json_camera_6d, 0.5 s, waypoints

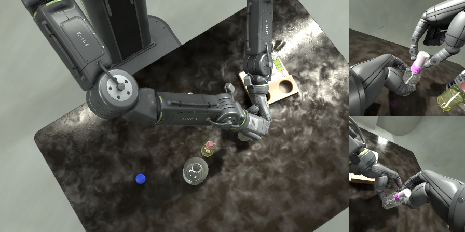R 222 34 1198, 2 22 97, 98 19 -6, 14, tips 12 24 104, 21 50 105, 6 51 105, -8 36 47, -18 35 43. L 226 44 1259, -54 78 32, -79 -60 13, 31, tips 11 -17 104, 20 -60 106, 6 -60 105, -9 -36 47, -18 -35 43. Base. Camera 1287, 0 -24 -97
{"right": {"position": [0.222, 0.034, 1.198], "rotation": [0.200, -0.956, 0.216, 0.980, 0.191, -0.061], "gripper": 0.014, "thumb": [0.012, 0.024, 0.104], "index": [0.021, 0.050, 0.105], "middle": [0.006, 0.051, 0.105], "ring": [-0.008, 0.036, 0.047], "little": [-0.018, 0.035, 0.043]}, "left": {"position": [0.226, 0.044, 1.259], "rotation": [-0.298, 0.184, -0.937, -0.788, -0.602, 0.132], "gripper": 0.031, "thumb": [0.011, -0.017, 0.104], "index": [0.020, -0.060, 0.106], "middle": [0.006, -0.060, 0.105], "ring": [-0.009, -0.036, 0.047], "little": [-0.018, -0.035, 0.043]}, "base": [0.000, 0.000, 0.000]}

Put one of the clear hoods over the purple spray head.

{"right": {"position": [0.222, 0.035, 1.205], "rotation": [0.561, -0.806, 0.187, 0.827, 0.542, -0.146], "gripper": 0.000, "thumb": [0.018, 0.049, 0.095], "index": [0.018, 0.039, 0.101], "middle": [0.004, 0.038, 0.099], "ring": [-0.008, 0.035, 0.047], "little": [-0.018, 0.034, 0.044]}, "left": {"position": [0.225, 0.043, 1.260], "rotation": [-0.227, 0.231, -0.946, -0.883, -0.458, 0.101], "gripper": 0.016, "thumb": [0.014, -0.044, 0.095], "index": [0.018, -0.046, 0.102], "middle": [0.005, -0.047, 0.100], "ring": [-0.009, -0.036, 0.047], "little": [-0.018, -0.035, 0.043]}, "base": [0.000, 0.000, 0.000]}
